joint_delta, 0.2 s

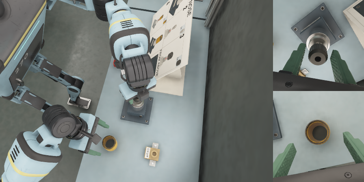R joints 98 52 -61 126 -117 96 62, 501 -224 88, 43 3 -90, 7 -100 0, 88. L joints 125 -5 -83 53 -89 99 -165, 581 -48 138, 0 0 -100, 68 74 0, 47. Torso joints 386. Camera 653 -293 810, -11 37 -92, 95 30 0

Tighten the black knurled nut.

L500500500499501500645500
